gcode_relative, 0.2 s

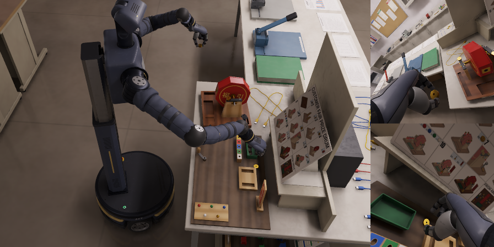R 643 -357 95, 0 -1 -100, 95 -31 0, 21, tips 15 21 125, 15 72 125, 6 43 74, -10 40 66, -22 40 59. L 473 278 350, 0 0 -100, -100 -9 0, 10, tips 15 -30 124, 16 -63 125, 6 -45 62, -11 -43 56, -22 -42 51. Base. Camera 45 -1425 1535, 14 67 -73, 98 -18 2

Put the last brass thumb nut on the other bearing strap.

T1 G91 G1 X2.7 Y-20.0 Z-10.4 A0.6 B-0.1 C-4.7 S21.4
T2 G91 G1 X0.0 Y0.0 Z0.0 A0.0 B0.0 C0.0 S0.0
